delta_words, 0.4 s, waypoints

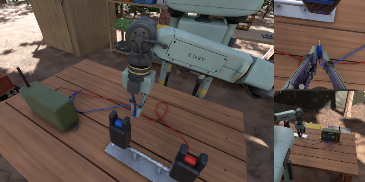R 13 341 321, -1 100 -2, -92 0 38, 11. Base. Camera 434, 2 63 77, 100 -4 0

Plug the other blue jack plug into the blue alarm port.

R left 12 up 1 near 44 tipnear 1 cw 7 close 11
